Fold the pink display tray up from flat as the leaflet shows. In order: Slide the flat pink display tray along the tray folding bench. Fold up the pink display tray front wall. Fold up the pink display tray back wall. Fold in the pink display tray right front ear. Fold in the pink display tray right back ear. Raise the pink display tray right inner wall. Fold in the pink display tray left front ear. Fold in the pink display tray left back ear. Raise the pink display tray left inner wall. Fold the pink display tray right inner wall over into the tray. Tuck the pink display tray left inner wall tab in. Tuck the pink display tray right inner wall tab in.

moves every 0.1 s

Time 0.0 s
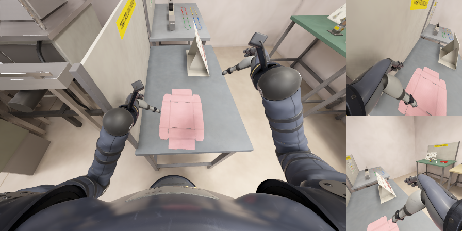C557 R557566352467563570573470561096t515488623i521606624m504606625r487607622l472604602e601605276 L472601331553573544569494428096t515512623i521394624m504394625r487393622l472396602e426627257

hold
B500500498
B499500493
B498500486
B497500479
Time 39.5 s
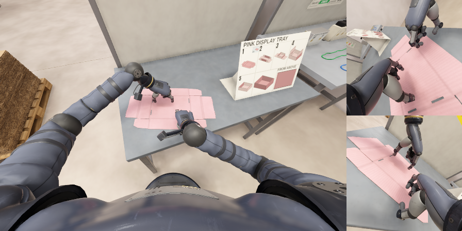C557 R506631321498599516485484597027t516518606i516576607m506544574r490540566l479539560e582621268 L486626354498599514400498501054t516500624i515407626m506456574r490460566l479461560e406590298

R501505501499500500500 L500505501
hold
hold
hold
Rl500500499
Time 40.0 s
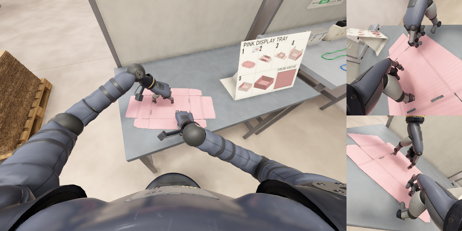C557 R506633321498599515485484598027t516518606i516576607m506544574r490540566l479539560e582620268 L485628355497599514400497502054t516500624i515407626m506456574r490460566l479461560e407591298

hold
R500499500 L501499499
hold
hold
hold
R500505499 L500510499
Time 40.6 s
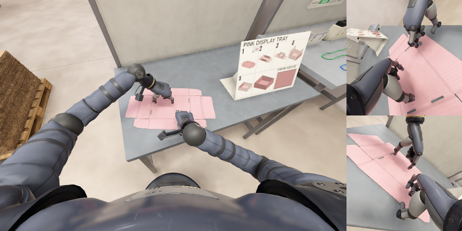C557 R506632321498599515485484598027t516518606i516576607m506544574r490540566l478539559e582620268 L486627355497599514400497502054t516500624i515407626m506456574r490460566l479461560e407591298

R500511499 L501519497
R501512500 L500520496500501500500
R501509500 L499517496500503500500
R500507501 L496518495500507501500
R500507503 L494523493499511502500i501499500
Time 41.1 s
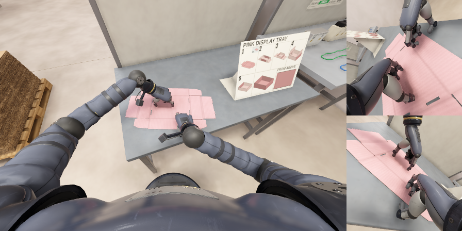C557 R506637321498599516485484598027t516518606i516576607m506544574r490540566l478539559e583621266 L486634354499599515400498505054t516500624i513407625m506456574r490460566l479461560e407594296

R500505507 L495523494498508503500i504500500
R501504511 Li505502501
R500504515t500499500 Li506503501
R500503517 Li507504502
R501500514 L496522498t500500501
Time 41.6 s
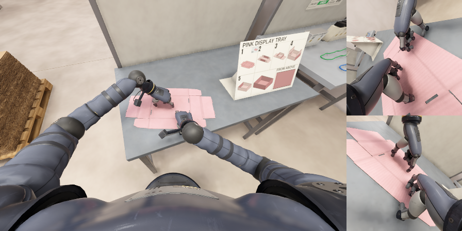C557 R506638326498599515485485598029t517515607i516576607m506544574r490540566l478539559e582620269 L485634354500599517401498512055t515500624i511403624m506456574r490460566l479461560e406594298

R501497511 Li508505502
R500494510501500500500t499504499 Lt501500501i509506502
R500492509t498506498 Li509506502
R500491509t497507497 Lt501500500i510506502
R499490510t497508496 Li507506502
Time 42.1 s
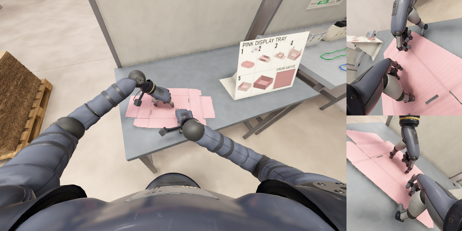C557 R506635327498599515484485598032t518513609i516576607m506544574r490540566l478539559e582620270 L485634354500599517401498512055t515500625i512404624m506456574r490460566l479461560e406594298

R499489512t496509495e499496511 Lt500494501i504511502m500500499r500500499l500500499
R500488514t497510495 Lt501488501i504516502m500500497r500500497l500500497
R500489514t499504497 Lt502486501i504517502l501500497
R499488510t501497501 Lt501484501i504519502m500500497r500500497
R500483502503500501500 Lm500500497r500500497l501499498
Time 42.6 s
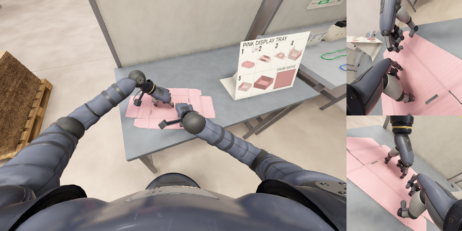C557 R506628331498599516485484598023t515521605i516576607m506544574r490540566l478539559e580618275 L485634353500599516401498513055t514500625i511404624m506456571r490460563l479461557e406594297

R500482492505500501500t501496502 Lt501484501m500500497l501500498
R499498481507500501500 Lt501483501i504521502m500500497r500500497l500500498
R499516475508500501500 Lt502482500i505522501m500500497r500500497l500500498
R500525482506500501500 Lt502481500i505523501m500500497l500500498
R500526494e512501484 Lt502480500i505524501m500500497r500499497l500499498
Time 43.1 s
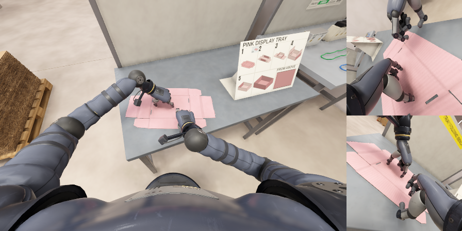C557 R506629322496596528485471595027t516517607i516576607m506544574r490540566l478539559e584621266 L485634353501599516401498513055t514500625i511405624m506456566r490460559l479460554e406594297

R499518501501499500500 Lt502482501i505521502m500500497l500499498
Lt502487501i504516502m500499498
R499502503499500500500 Lt502491501i504512502r499499499l500499499
R500501503 Lt502494501i504510502
Lr499498500
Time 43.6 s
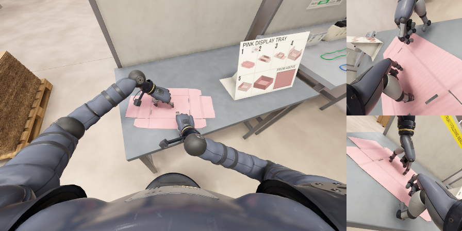C557 R506633321496596529485471594027t516517607i516576607m506544574r490540566l478539559e586620265 L485634353501599516401498513054t514499625i511405625m506455563r490459556l478459551e406594297

Lt502495501i504509502m500500501
Lt502491501i504513502r500499500
R499501504 Lt502487500i504517501
R499502505 Lt502484500i504520501m500500499
Lt502483500
R499502503 Lt502486501i504517502r500499499
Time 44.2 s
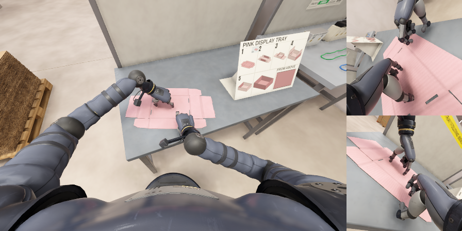C557 R506634322495596529485471594027t516517607i516576607m506544574r490540566l478539559e586620265 L485634353501599516401498513054t514499625i511405625m506455563r490457556l478458551e406594297

Lt502490501i504513502
Lt502493501i504510502
R500503503499500500500 Lt502497500i504507501m500500501r500501501
R499508505495500499500 Lm500501503r500501502l501501502
R499514507491500498500 Lt502498500i504506501m500501504r500501503
R499513507490500499500 Li504505502m500501504r500501503l501501503
R500510507492500499500 Lm500500503r500501503l500501503
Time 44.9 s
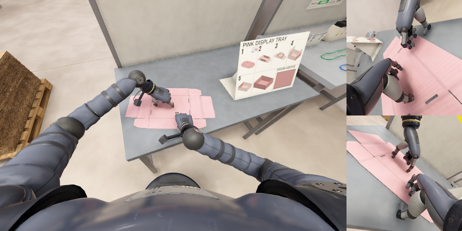C557 R505637323497598521485479597027t516517607i516576607m506544574r490540566l478539559e584620267 L485634353501599516401498513054t513499624i511404624m506456566r490458559l479459553e406594297

R500508508 Lt502499501i504504502m500500503r500501503
R500508512 Li504504501m500500503l500500502
R501508516 Lr500500502
R501507518 Lt502500500m500500502r500500502l501500502
R501504515
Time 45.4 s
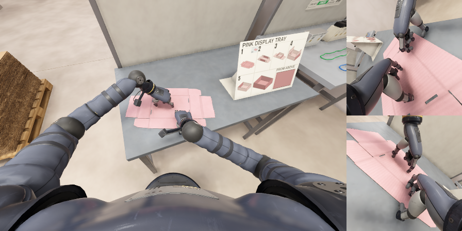C557 R505638327497599514484485598030t517514608i516576607m506544574r490540566l478539559e583620271 L485634354500599517401498512053t513498625i511404624m506456571r490459563l479460557e406594298

R501501513
R501498512t499506498 Li504503501m500500501
R501495511t498507497
R500493511t497509496 Lr500501501
R499491511t497510495e500496509 Lt502500500
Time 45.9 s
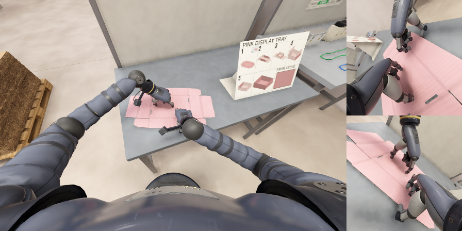C557 R505636328498599515484485598032t518512609i516576607m506544574r490540566l478539559e582619271 L485634354500599517401498512054t513499624i511404624m506456572r490459564l479460558e406594297

R500489512t497510494 Ll500500501
R500489514t497510494 Lm500500501
R499491511t500499500
R500487509t501495502
R500483501503500500500
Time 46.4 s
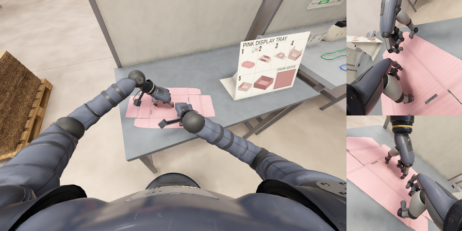C557 R505630332498599516484484597023t515522605i516576607m506544574r490540566l478539559e581617276 L485634353501599517401499513054t513499624i511404624m506456573r490460565l479460559e406594297

R500483491506500501500 Lt502500501
R500500479507500501500
R500518474507500501500
R499526483505500501500
R500526496503500501500e511502485
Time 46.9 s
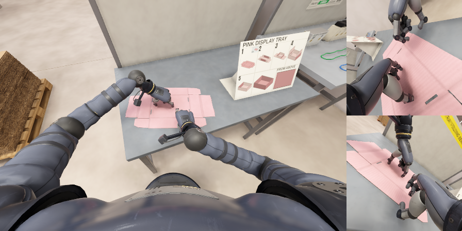C557 R505630323496596528485472595026t516518606i516576607m506544574r490540566l478539559e585620267 L485634354500599517401498512054t513499624i511404624m506456573r490460565l479460559e406594297

R500517501
hold
hold
R500502503
R500506506495499499500
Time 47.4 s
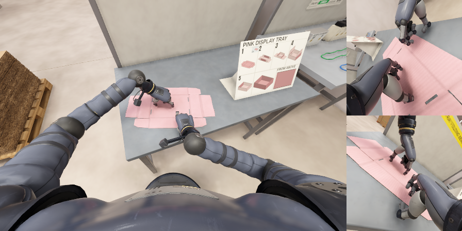C557 R505635322495596528485472595026t516518606i516576607m506544574r490540566l478539559e587620266 L485634353500599517401498512054t513499624i511404624m506456573r490460565l479460559e406594297

R500511509491499498500
R500512509491499498500
R501510508492499499500
R501508508495499499500
R501507512
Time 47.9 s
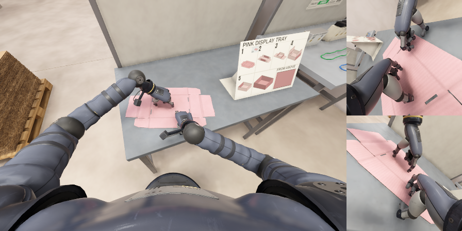C557 R506638326497599516482484597026t516518606i516576607m506544574r490540566l478539559e585619270 L485634354500599517401498512054t512499624i511404624m506456573r490460565l479460559e406594297

R501507516
R500506517t500499501
R501504515
R501501513
R501498511t499505498
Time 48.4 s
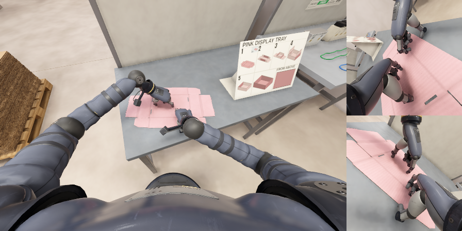C557 R506637329498599514482486597032t518512609i516576607m506544574r490540566l478539559e584618273 L485634354501599517401499512054t511500624i511404624m506456573r490460565l479460559e406594298

R500496511t498507497
R500493511t497508496
R499491511t497509495e500495508
R499490512t497510495
R500488514
